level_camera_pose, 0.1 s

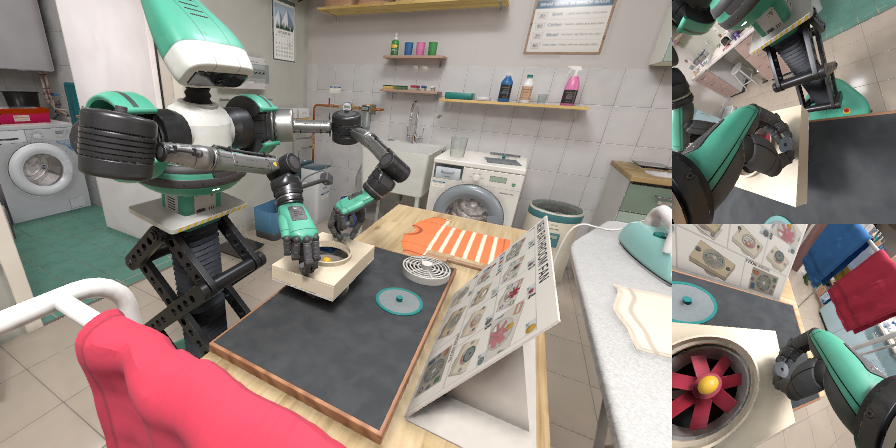R -50 365 648, 1 100 -1, 44 -1 -90, 17, tips 15 30 124, 24 63 125, 6 62 125, -10 43 56, -22 42 51. L 46 365 822, -1 100 0, 100 1 0, 16, tips 14 -32 123, 24 -64 125, 5 -63 124, -10 -43 56, -22 -42 51. Base. Camera 498, 2 38 93, 100 -5 0
R487591412501600499544499410017t500500500i500500500m500500500r500500500l500500500 L512591456499600500600501500016t500500500i500500500m500500500r500500500l500500500 B500500500

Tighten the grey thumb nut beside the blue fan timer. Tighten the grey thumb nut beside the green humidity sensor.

R487591412499600499501499400003t503526490i498487496m500487494l501499500 L512591455500600501591500458002t501470487i497516494m501513494r500501500l501500500
